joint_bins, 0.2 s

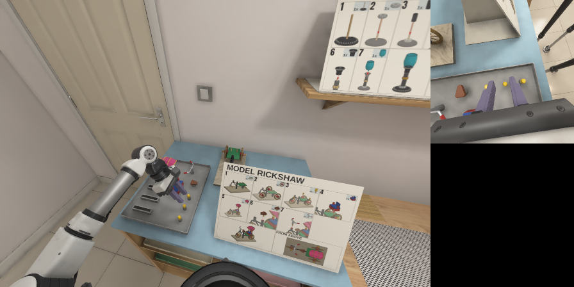R joints -98 77 83 113 69 98 73, 560 199 98, -8 -50 -86, -100 3 7, 29. Torso joints 662. Base. Head 9 38. Camera 256 13 627, 78 12 -62, 16 -99 0

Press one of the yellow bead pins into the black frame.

122 136 136 121 118 131 168 68 128 128 128 128 128 128
